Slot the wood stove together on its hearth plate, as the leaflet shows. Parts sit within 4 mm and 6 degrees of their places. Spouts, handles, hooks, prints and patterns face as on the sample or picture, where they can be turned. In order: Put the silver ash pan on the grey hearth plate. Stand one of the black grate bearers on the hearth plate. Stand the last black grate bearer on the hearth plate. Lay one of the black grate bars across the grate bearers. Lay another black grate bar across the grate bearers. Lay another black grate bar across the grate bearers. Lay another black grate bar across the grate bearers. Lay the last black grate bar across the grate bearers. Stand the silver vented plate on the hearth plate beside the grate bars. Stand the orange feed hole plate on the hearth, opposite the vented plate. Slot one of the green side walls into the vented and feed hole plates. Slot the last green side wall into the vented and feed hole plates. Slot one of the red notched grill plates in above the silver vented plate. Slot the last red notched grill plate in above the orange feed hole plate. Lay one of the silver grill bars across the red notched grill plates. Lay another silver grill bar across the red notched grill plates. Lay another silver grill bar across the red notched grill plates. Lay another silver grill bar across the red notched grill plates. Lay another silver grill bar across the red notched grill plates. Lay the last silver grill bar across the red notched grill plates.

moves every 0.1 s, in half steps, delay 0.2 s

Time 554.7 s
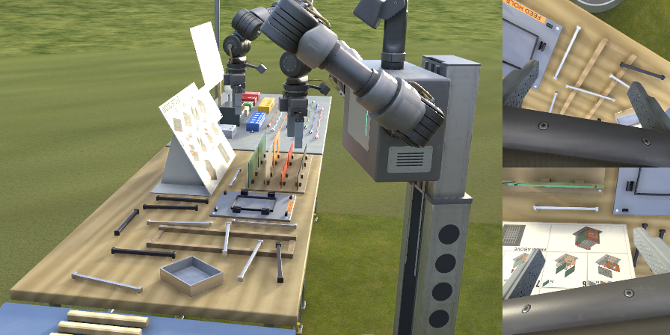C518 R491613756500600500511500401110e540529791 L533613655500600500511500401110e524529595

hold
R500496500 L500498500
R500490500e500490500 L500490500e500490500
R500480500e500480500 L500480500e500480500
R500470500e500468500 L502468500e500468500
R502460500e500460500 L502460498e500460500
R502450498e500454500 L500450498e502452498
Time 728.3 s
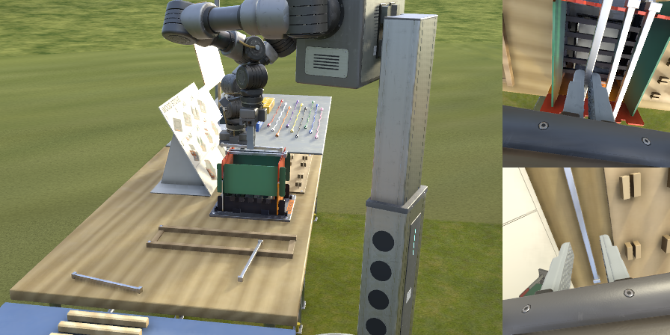C518 R489669771500600499599500486034e529556790 L504631700500600500521500598007e457535674

hold
hold
L500500500
hold
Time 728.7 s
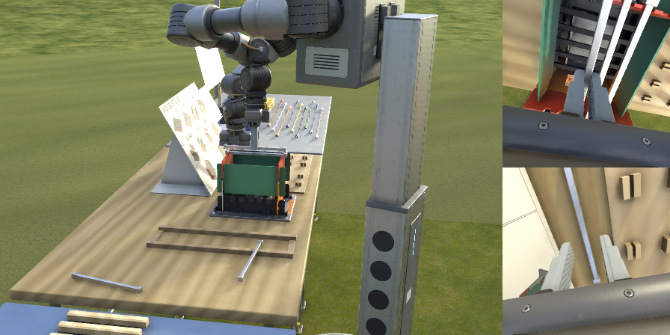C518 R489669771500600499599500486034e529556790 L506632702500600500515500599007e458537676

L502510500
L502518500
L500526500
L498524500
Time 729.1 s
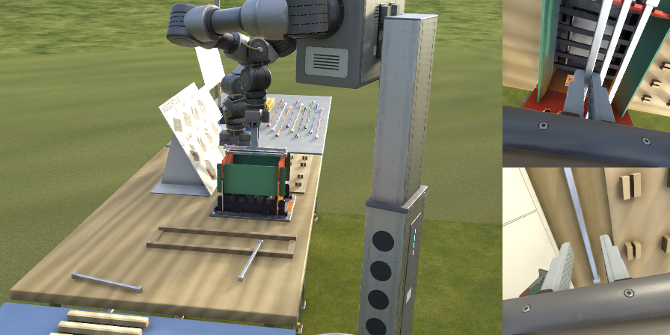C518 R489669771500600499599500486034e529556790 L506632702500600500515500599007e458537676

L500520500
L500514500
L500508500
hold
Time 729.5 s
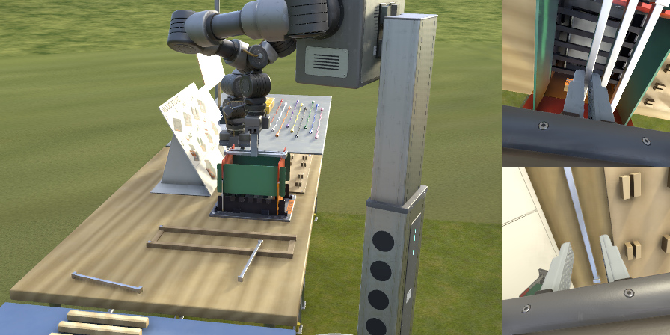C518 R489669771500600499599500486034e529556790 L506637702500600500515500599007e459541675

hold
L500500500
hold
hold
hold
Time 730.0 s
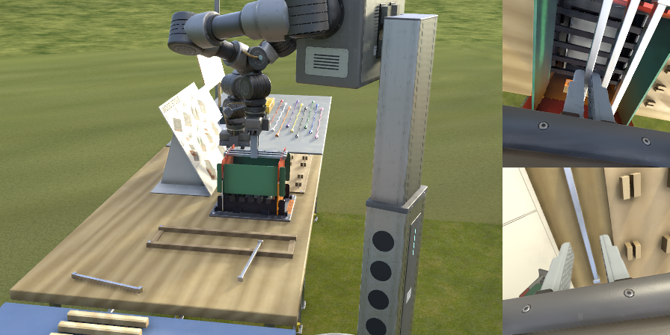C518 R489669771500600499599500486034e529556790 L506638702500600500515500599007e459542675

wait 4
L500500500500500500510
L500500500500500500505
hold
hold
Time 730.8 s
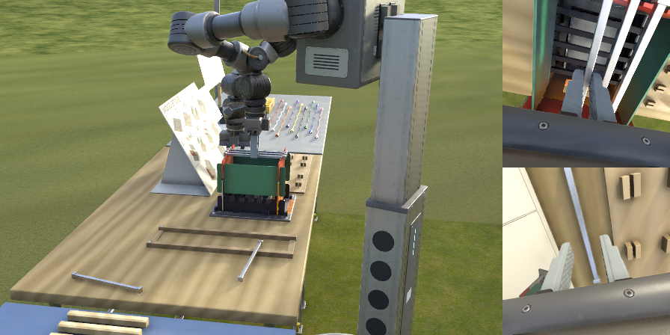C518 R489669771500600499599500486034e529556790 L506638702500600500515500599017e459542675

hold
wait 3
L500484498
L500468496
L495454480500494500500
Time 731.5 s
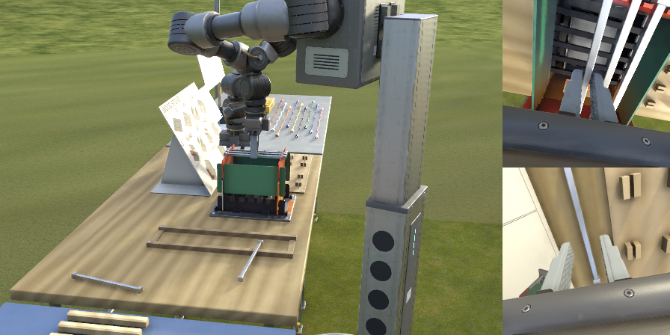C518 R489669771500600499599500486034e529556790 L506638702500600500515500599012e459542675

L488454461500484500503
L479470437500472500500
L473494417500466500505
L473512409500462500500
